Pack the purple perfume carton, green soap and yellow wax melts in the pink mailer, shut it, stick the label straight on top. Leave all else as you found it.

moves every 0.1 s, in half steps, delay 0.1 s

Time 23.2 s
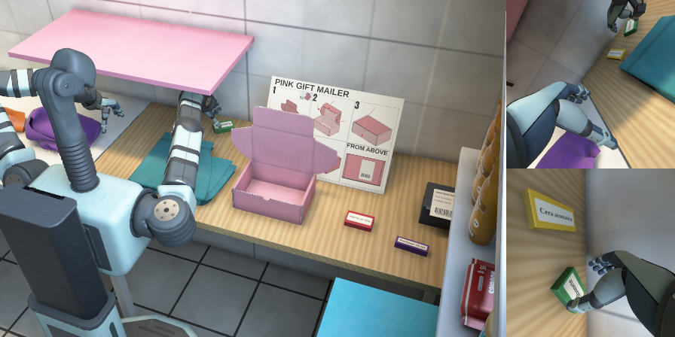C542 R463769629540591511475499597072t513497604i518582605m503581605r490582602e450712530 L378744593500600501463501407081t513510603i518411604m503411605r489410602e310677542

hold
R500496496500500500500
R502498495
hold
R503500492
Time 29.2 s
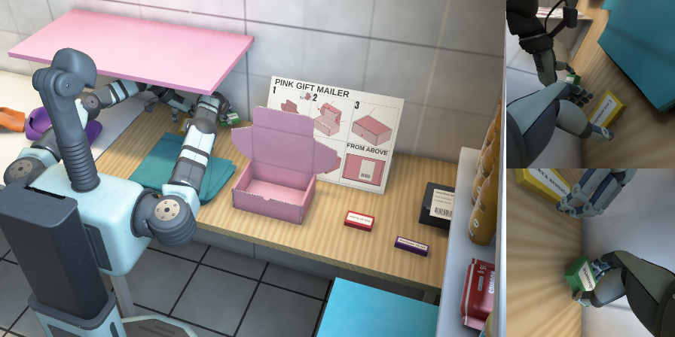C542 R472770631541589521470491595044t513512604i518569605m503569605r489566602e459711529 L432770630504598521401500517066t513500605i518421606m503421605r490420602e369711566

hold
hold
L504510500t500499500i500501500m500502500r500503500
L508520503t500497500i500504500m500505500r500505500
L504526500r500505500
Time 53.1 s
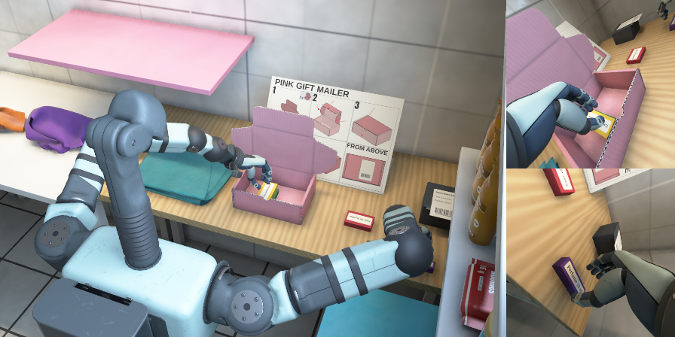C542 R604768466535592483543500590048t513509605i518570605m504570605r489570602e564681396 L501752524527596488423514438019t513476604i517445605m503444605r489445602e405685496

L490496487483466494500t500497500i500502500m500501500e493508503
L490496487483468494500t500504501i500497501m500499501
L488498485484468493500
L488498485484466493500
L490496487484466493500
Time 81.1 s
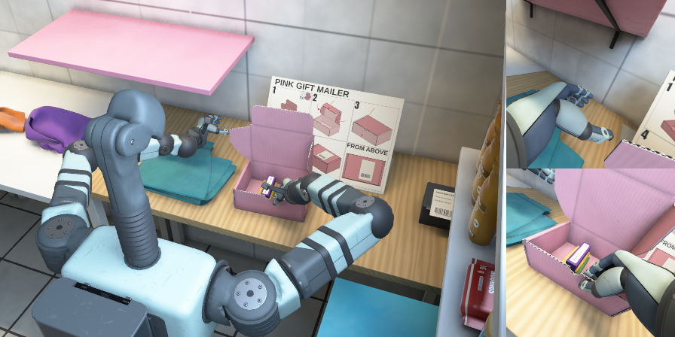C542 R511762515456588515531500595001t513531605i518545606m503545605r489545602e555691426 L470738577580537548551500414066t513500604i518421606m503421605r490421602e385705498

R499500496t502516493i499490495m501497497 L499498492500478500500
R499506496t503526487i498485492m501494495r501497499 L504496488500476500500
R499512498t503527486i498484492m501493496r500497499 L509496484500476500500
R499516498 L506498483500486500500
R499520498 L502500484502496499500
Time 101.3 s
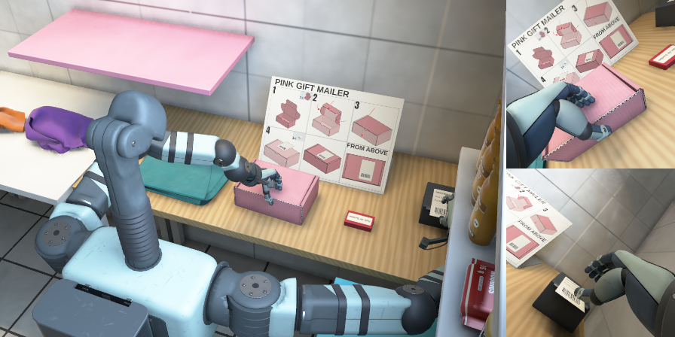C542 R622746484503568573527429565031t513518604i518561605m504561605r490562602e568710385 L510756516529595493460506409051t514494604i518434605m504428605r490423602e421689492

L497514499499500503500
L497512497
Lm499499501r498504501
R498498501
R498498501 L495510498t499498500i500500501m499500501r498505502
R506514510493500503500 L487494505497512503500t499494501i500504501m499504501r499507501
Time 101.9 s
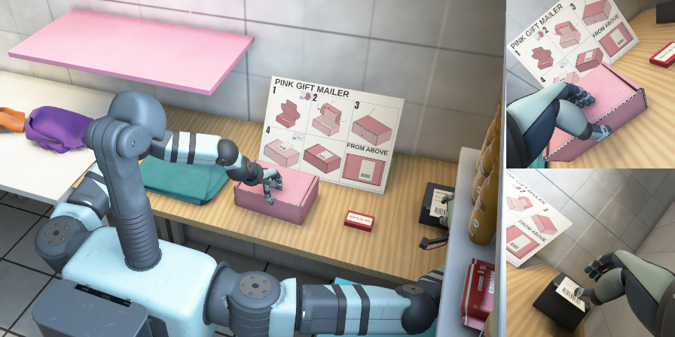C542 R621746484502568573527429565031t513518604i518561605m504561605r490562602e568710386 L510756517527596493460505409050t514494604i518434605m504429605r490424601e422688492

R517536526485500506500t500501500m500499500r500499500 L474472517498526505500t499491500i500508500m499507500r499510501
R518544534483498507500t500504500i500496500m500496500r500495500 L463468532500534504500t499489500i500510500m500510500r500511500e449488514
R517540532485498506500t500505500m500495500 L454480540501534504500t500489500i500506500m500511500r500511500e448496514
R511530523m500495500r500495500 L455492537501530504500t500489500i500505500m500511500r500511500e457502511
R509520516497502499500t500504500i500496500m500495500r500494500e469540573 L462498530503526503500t500497500i500503500m500505500r500505500e471506507
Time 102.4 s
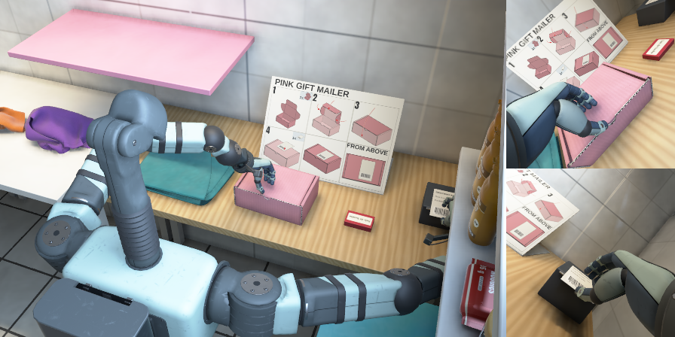C542 R626754490498575566529437572027t513520604i518559605m504559605r490559602e565717402 L504752521521597488442502418033t513485605i518442605m503437605r489435602e412686494

R508514510t500503500i500496500m500495500r500495500e468518566 L465502525503522503500t500496500m500504500r500505500e478508509
R496510506t500499500i500496500m500495500r500494500e482506548 L462504528503526503500t500497499i500503499r500503500
R488506503i500496500m500495500r500494500 L456506537504530505500t499500500i500501500m500501500r500501500
R491498499498500501500i500496500m499500500r500499500 L455506537504532505500t500498500r500502500
Rt500499500i500496500m500501500 L454506536504534505500t500493498i500503499m500503499
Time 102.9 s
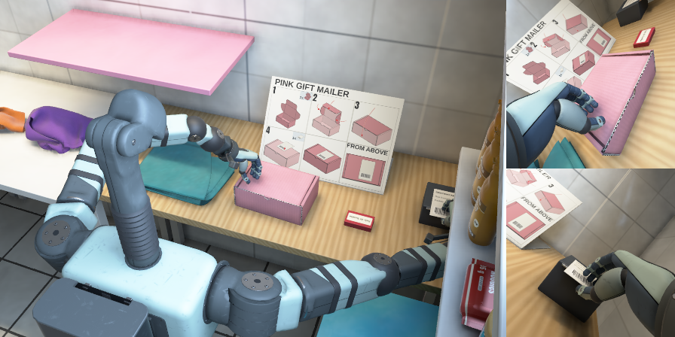C542 R628759494498577564530439573018t513522604i518553605m504552606r489552603e560722415 L492753531513598487422502438018t513476604i517447605m503446605r489444602e404687496

R495500498i500496500 L455504533504534505500t500499500i500499500m500499500r500501500
Ri500496500 L456500530504534505500i500499500m501500500
Ri500496500 L468498521503524503500t500503501m500499500
Ri500495500
Ri500495500
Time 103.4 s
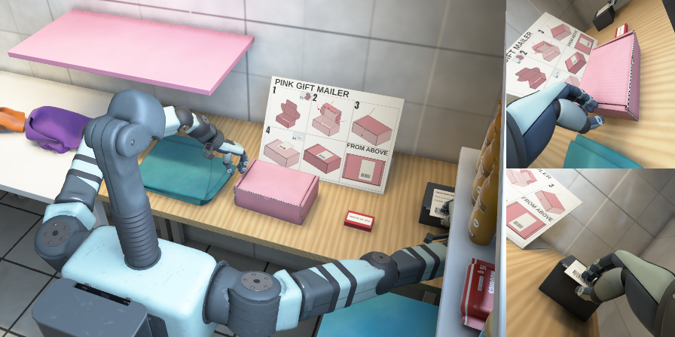C542 R628760493498577564530440574016t513521605i518547605m504553605r490553603e559722416 L481753540505599488407500464017t512475604i517446605m504446605r489445602e402687496

Rt500504500i500497500m500499500
Rt500509498i499498498m500497499r500498499
Ri499498498 L497500499
hold
hold
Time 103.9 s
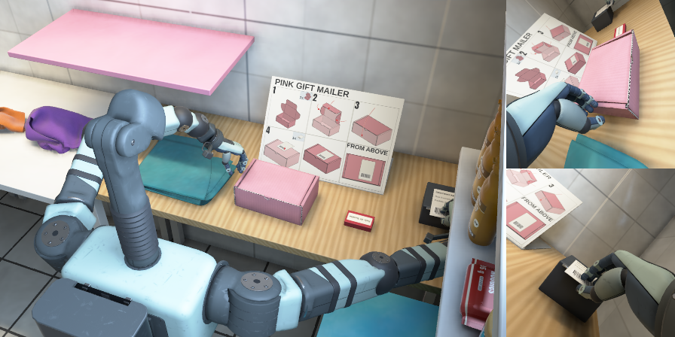C542 R628760493498577564530440574012t513524604i518544605m503552605r489552602e559722416 L481753540504599488407500464017t513476604i517446605m503446605r489445602e402687496

Rr500499500
hold
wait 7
R496496500
R496492500
R496490501t501505499i500497499e493498509
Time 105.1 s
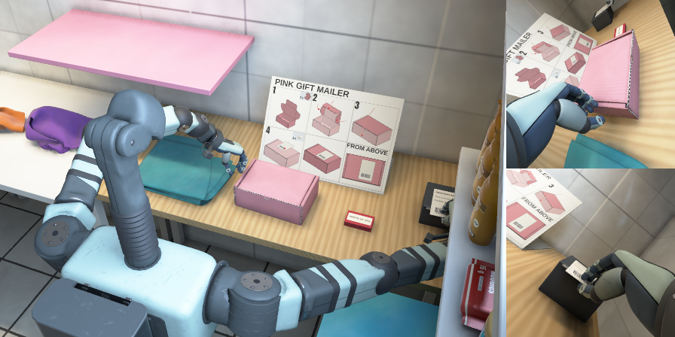C542 R628759494498577564530440574010t513526603i517544605m503552605r489552602e559722416 L481753540504599488407500464017t513476604i517446605m503446605r489445602e402687496

R496488501t501506499i500497499r500499500e493498509
R496486501t500507498i500497499m500498499e501494493
R496482501t500508498i500496499r500499500e513490478
R498468505t500508498i500496499m500498499r500498499e512482476
R499452507i500495498e513472484
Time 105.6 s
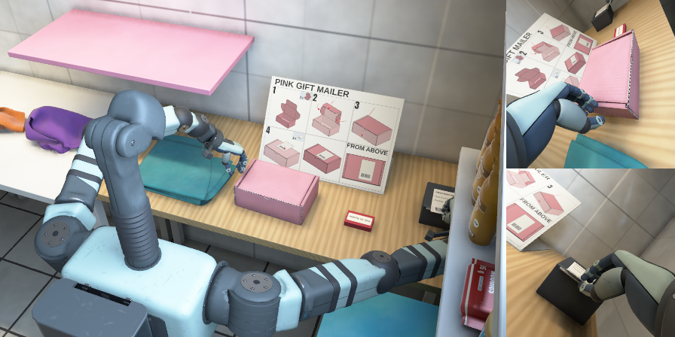C542 R628757494497577564530440574003t513530602i517542604m504549604r489551602e560721415 L481753540504599488407500464017t513476604i517446605m503446605r489445602e402687496

R499442509t500506498i499494497m500497499e502470506
R496442512t500505499i499494498m500498500e496472517
R484462513500502500500e513478478
R468482513500502500500t501506498i500494497m500498500e521484444
R462490508502504499500t501509496i499492496e522488446
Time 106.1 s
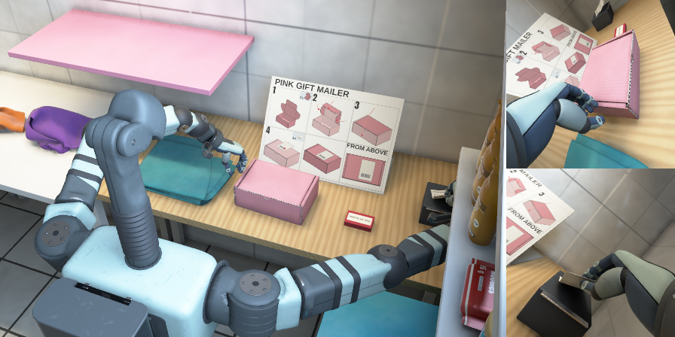C542 R628746498498577563530440574000t513533602i517541604m504547604r489549601e563713411 L480754541504599488407500464017t513476604i517446605m503446605r489445602e401687496

R459490512502504499500t502512496i499491496m500497499r500499500e510488461
R453492517503504501500t502512496i499491496
R432492525503504501500i500489495m500496498
R411496531503506501500t502513495i500487495m500495498
R400494531503506501500t502514494i499486494r500499500
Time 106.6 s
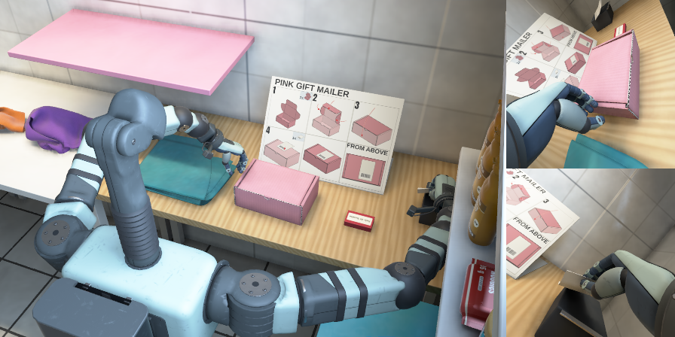C542 R618744502500576565533439572000t512534602i517541604m503546604r489548601e567710398 L481753540504599488407500464017t513476604i517446605m503446605r489445602e402687496

R400492531503506501500t503517492i499485493m501494498
R401490533503506501500t503519491i499485492r500498500
R401490533501504502500t503521490i498484491m501494497
R400488531501504502500t503518492i499485492m500494497
R404488530501504502500t503521491i498484492r500498499e496506527
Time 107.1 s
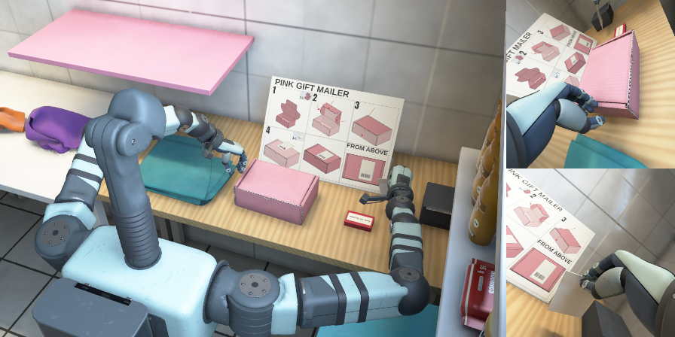C542 R589742513503575566539438568000t512534603i517540605m504544604r489546601e568708395 L481753540504599488407500464017t513476604i517446605m503446605r489445602e402687496

R402484530501504502500t503518492i498485493e495506530
R402484528t504520491i498484492e492502540
R403482528501502502500t503514494i498487494m500495498r500500501e490498545
R403480528499504503500i498488494e489498548
R403478526 L497500497
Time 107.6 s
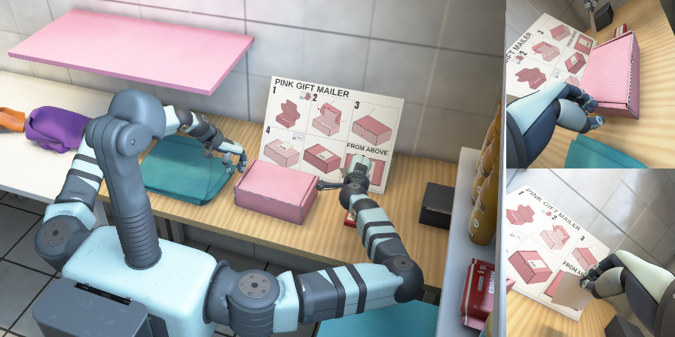C542 R566739520504575566542438567000t512534603i518540605m504544604r489545600e566708402 L481753540504599488407500464017t513476604i517446605m503446605r489445602e402687496

R403478526499502503500r500499500
R404478523497502503500
R403476521497502503500e469496564
R402478520e468500565
R404484519497500503500e464506566
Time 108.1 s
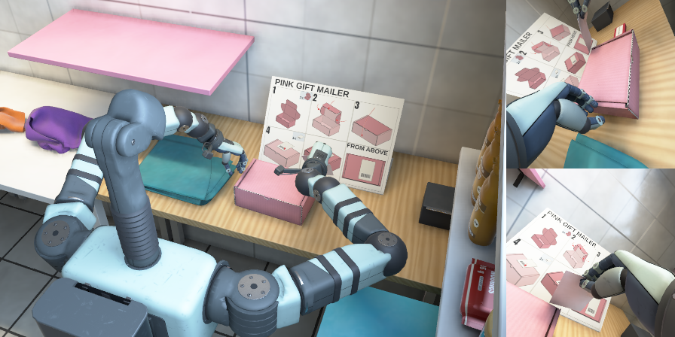C542 R537733528503576565545441567000t512533603i518540605m503544604r489544601e561707418 L480754540504599488407500464017t513476604i517446605m503446605r489445602e402687496

R412492516497500503500
R425502511497500503500
R457500504
R487500499
R499498496
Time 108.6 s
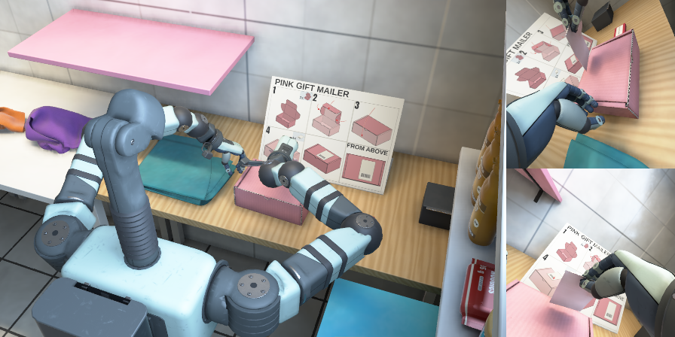C542 R516732533502577563547443568000t512533603i518540605m503544604r489544601e552708431 L480754540504599488407500464017t513476604i517446605m503446605r489445602e401687496

hold
hold
R497502499511502500500
R499506496523504499500
R500508494528506500500i498487493m501494496r500499500
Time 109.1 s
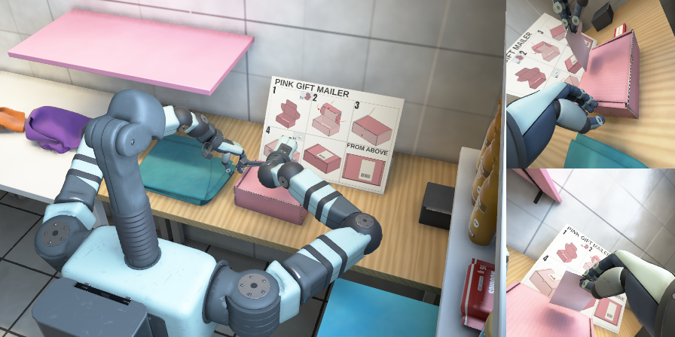C542 R516732533502575566547441566000t512533603i518540605m503544604r489544601e552708431 L480754540504599488407500464017t513476604i517446605m503446605r489445602e401687496

R500508494527506502500
R498508494529504502500t504518492i498485492m501493496r501498499
R500506496526504500500t503514494i498487494m500495497
R503502497517504500500r500499500
hold
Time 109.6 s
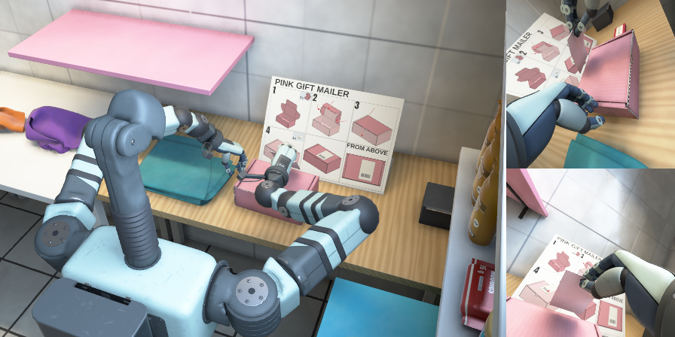C542 R516733532505557582550427547000t513533603i518540605m504543604r490543601e549696435 L480754540504599488407500464017t513476604i517446605m503446605r489445602e401687496

hold
hold
hold
hold
R501500497
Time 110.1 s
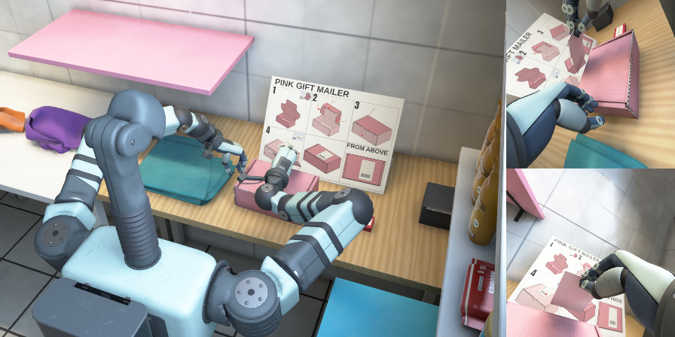C542 R516734532506554584550426544000t513533603i519539604m504543604r490542601e547695437 L480754540504599488407500464017t513476604i517446605m503446605r489445602e401687496

hold
hold
hold
R489518483501496502500 L509498496
R481538469501494504500 L525496497500502500500
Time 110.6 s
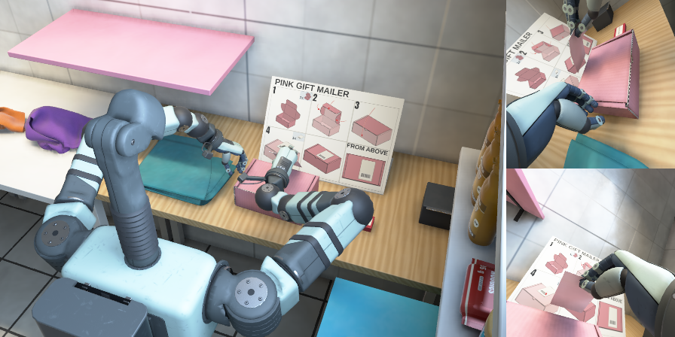C542 R517734532506554584550426544000t513533603i519539604m504543604r490542601e547695436 L480754540504599488407500464017t513476604i517446605m503446605r489445602e401687496

R481544464501496502500 L548494496
R483544464 L571492493500502500500
R486548465e436494545 L585492492
R487546468t504516493r500499500e429504543 L590494492503502501500
R490538474t504519492i497486493m500494497 L581500493
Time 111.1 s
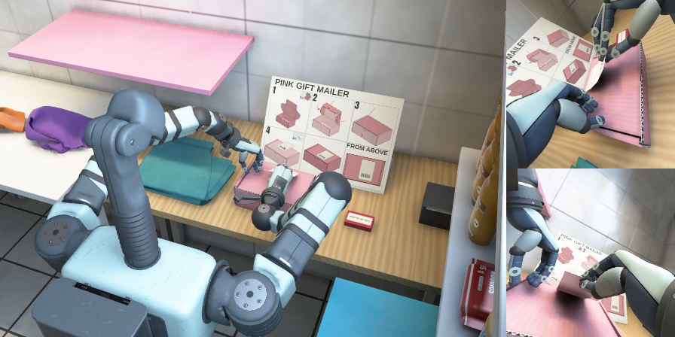C542 R512745524502554584550427546000t513533603i519539604m504543604r490542601e534689446 L496752540504599487406500466017t513476604i517446605m503446605r489445602e417689494

R493530481t504517493i497487493 L573504495500500500500
R494522485t504515494i497488494m500495497r500499500 L561508491e593566448
Ri498488494 L547512483
Rt502508497i499493497m500497498 L526514483
Rt500501500i499499500m500499500r500499499 L506516489e505520496
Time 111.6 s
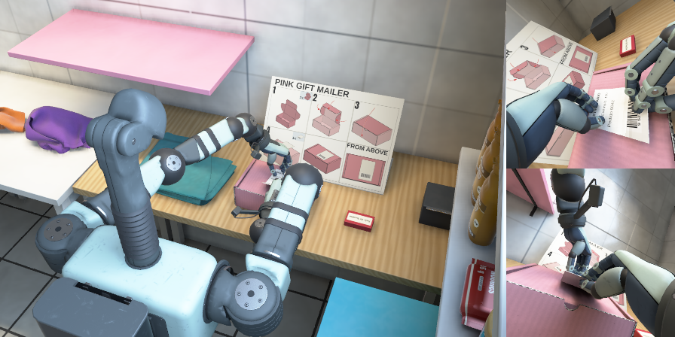C542 R510753520502554584550426546000t513533603i518539605m503543603r489542602e521690453 L515754538503599487406499466017t513476604i517446605m503446605r489445602e443702481

Rt499500500i500501500m500501500r500500499 L496516495m500499501e490506508
Rt500499500r500501500 L492518497e490508506
Rm500501500 L491518495m500497502e496510501
R498500494t501499500i500501501m500501500r500502500 L491518495m500496503
R492498486t501496500i500504501m500505500r500505500e481482501 L491518495498500501500m500495503r500498501
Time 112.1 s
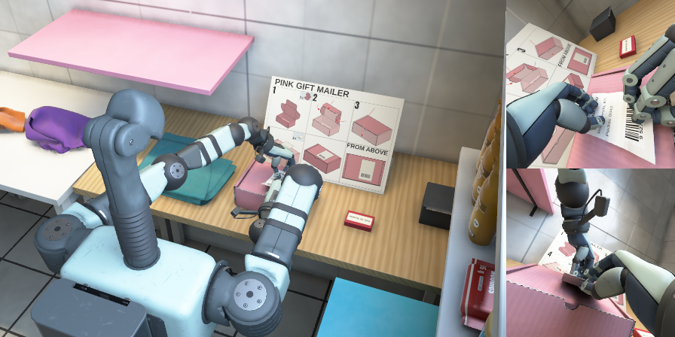C542 R510753520502554584550426545000t512530604i518540605m503545604r489543602e522690453 L517755537504599489406501466016t513476604i517446605m503449603r490447602e443704481

R484492472t500492500i500511502m500509501r500509500 Lm500494503
R482488454t501490500i499512500 Lt500499500r500497501
R487482441t502491500r500506501e427454505 Lt498498500m499492504r500496501
R505478438t502493500e442448495 Lm499492504
R535476443t501495500i500502500r500502500e459452488 Lt497499500m499492504r499496501
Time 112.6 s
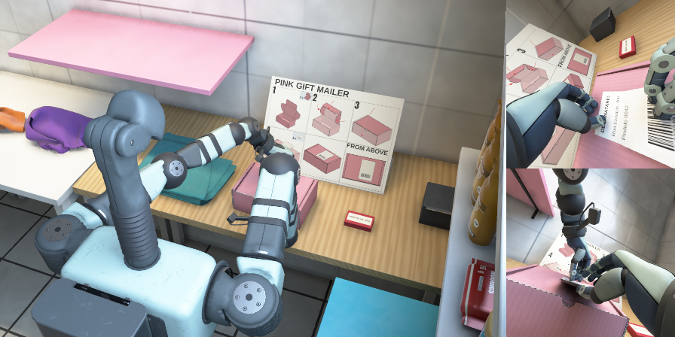C542 R507751511502553585550426545019t512521604i518551605m503553605r489552602e507682455 L517755537504599489406501467016t514476605i517446605m504448604r490447602e443703481

R546482458t500498500e474466489 Lt499500500m499492504
R527490481e491484495 Lm499491504r499496501
Rt500501500
Rt500502500 Lm499490504
Rt500503500 Lr500497502
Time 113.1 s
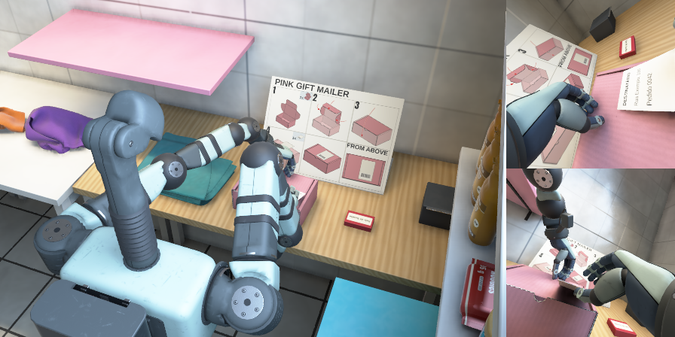C542 R514746502502553585550426545024t513517604i518554605m503554605r489554602e500674453 L517755537505599490406501467016t512475605i517446605m503448604r489445602e443703481

Lm500490505
Rt500503500 Lm500489505
R501502504
Rt499502501 Lm499488505
hold
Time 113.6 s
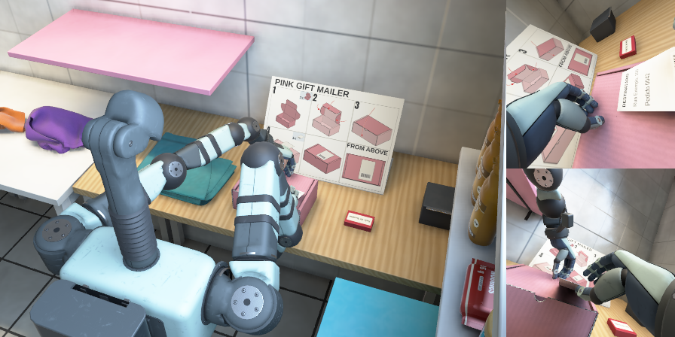C542 R514747502502553585550426545020t513521604i518554605m503554605r489554602e501674453 L517755537505599490406501467016t512475605i517446605m504447605r490445602e443703481

hold
Lm499487505
hold
R500500504 L492508497
R497498508e519496494 L490496497m499486505e490484508
